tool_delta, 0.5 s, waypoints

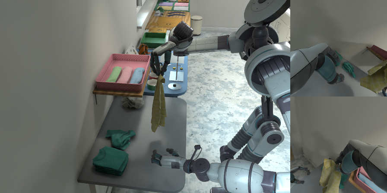R 68 619 1155, -10 93 -35, -96 -19 -21, 0, tips 21 44 154, 30 63 155, 5 62 155. L 79 972 923, -28 37 88, 96 2 30, 50, tips 21 -23 153, 30 -93 154, 6 -93 154. Base. Camera 1892, -1 56 83, 100 1 0

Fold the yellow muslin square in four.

R504524521497498508500t501513496i500492497m501495498 L506498504531507488495t500498500i500501500m500501500 B500500500
